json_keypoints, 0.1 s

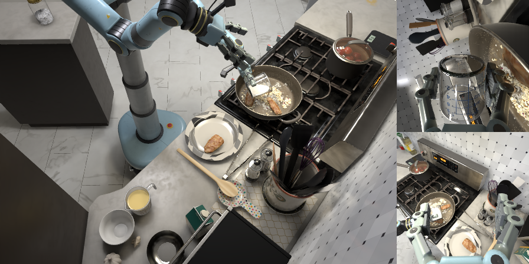R 671 -43 503, 65 55 -53, 65 -76 0, 104. L 634 157 127, 86 -49 -15, 5 38 -92, 78. Camera 965 -594 1036, -35 41 -85, 76 65 0
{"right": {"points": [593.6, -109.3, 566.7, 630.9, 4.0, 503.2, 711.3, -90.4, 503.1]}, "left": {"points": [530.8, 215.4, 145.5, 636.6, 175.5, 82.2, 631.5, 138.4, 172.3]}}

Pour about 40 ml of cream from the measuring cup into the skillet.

{"right": {"points": [593.0, -109.5, 566.9, 630.3, 3.7, 503.5, 710.7, -90.7, 503.4]}, "left": {"points": [530.4, 215.5, 147.2, 635.0, 173.0, 87.2, 632.5, 141.9, 169.6]}}
